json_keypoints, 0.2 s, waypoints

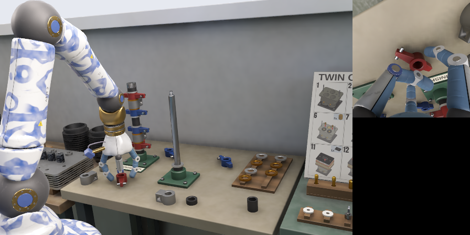R 390 123 799, 4 6 -100, 57 82 7, 50, tips 0 29 103, 30 17 147, -31 17 147. Base. Camera -173 -727 1268, 66 69 -28, 70 -71 -9
{"arm": {"points": [385.3, 115.8, 918.9, 369.9, 94.3, 796.7, 410.0, 151.7, 801.7], "thumb": [0.0, 28.6, 102.8], "index": [30.2, 17.4, 146.7], "middle": [-31.3, 17.3, 147.1]}, "base": [0.0, 0.0, 0.000]}

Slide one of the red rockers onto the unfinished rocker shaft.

{"arm": {"points": [385.2, 115.7, 918.9, 372.3, 97.8, 797.0, 407.4, 148.1, 801.5], "index": [25.2, 14.4, 148.7], "middle": [-26.3, 15.3, 149.1]}, "base": [0.1, 0.1, 0.000]}
